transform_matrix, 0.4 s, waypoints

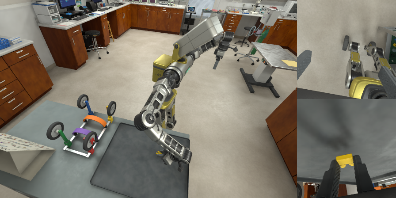R 170 -461 41, -65 10 -76, -17 -99 2, 23. L 266 240 388, 0 0 -100, 0 -100 0, 110. Base. Camera 275 -874 883, -34 66 -67, 86 50 5
right matrix: 0.744 -0.166 -0.647 0.170 -0.136 -0.986 0.096 -0.461 -0.654 0.016 -0.756 0.041; gripper: 0.023
left matrix: 1.000 0.002 0.000 0.266 0.002 -1.000 -0.001 0.240 0.000 0.001 -1.000 0.388; gripper: 0.110
base: 0.000 0.000 0.000

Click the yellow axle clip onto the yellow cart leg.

right matrix: 0.769 -0.293 -0.568 0.258 -0.321 -0.946 0.054 -0.351 -0.553 0.141 -0.821 0.063; gripper: 0.000
left matrix: 1.000 0.002 0.000 0.267 0.002 -1.000 -0.001 0.240 0.000 0.001 -1.000 0.388
